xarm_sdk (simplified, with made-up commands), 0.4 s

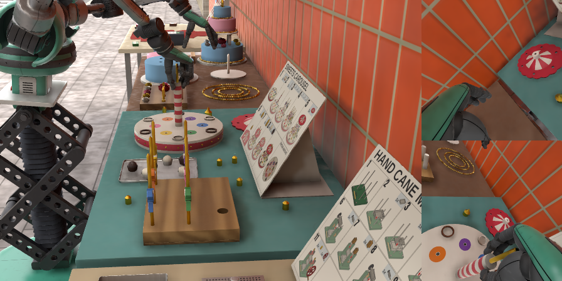R 473 -134 150, 0 0 -100, 82 57 0, 20, tips 15 28 125, 25 64 126, 6 63 126, -10 40 66, -21 39 59. L 575 219 209, -1 1 -100, -98 20 1, 96, tips 15 12 123, 21 -106 124, 4 -106 125, -13 -107 122, -28 -104 102. Base. Camera 415 -1719 573, 10 93 -37, 99 -11 -1
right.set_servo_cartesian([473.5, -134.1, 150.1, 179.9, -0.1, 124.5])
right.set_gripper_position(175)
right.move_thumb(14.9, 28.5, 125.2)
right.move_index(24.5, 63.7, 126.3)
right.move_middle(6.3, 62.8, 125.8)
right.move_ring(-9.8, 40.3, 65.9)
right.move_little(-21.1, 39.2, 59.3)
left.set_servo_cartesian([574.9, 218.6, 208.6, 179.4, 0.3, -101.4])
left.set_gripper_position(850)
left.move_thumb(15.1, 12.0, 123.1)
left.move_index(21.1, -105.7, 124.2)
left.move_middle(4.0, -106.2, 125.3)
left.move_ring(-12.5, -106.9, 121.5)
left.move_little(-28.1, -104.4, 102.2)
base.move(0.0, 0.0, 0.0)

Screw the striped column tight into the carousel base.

right.set_servo_cartesian([473.4, -134.2, 149.9, 179.9, -0.1, 124.5])
right.set_gripper_position(13)
right.move_thumb(17.9, 56.0, 114.8)
right.move_index(21.3, 47.7, 121.1)
right.move_middle(5.4, 50.2, 119.9)
right.move_ring(-9.8, 40.3, 63.4)
right.move_little(-20.6, 39.2, 56.2)
left.set_servo_cartesian([574.9, 218.5, 208.8, 179.4, 0.3, -101.4])
base.move(0.1, 0.0, 0.0)
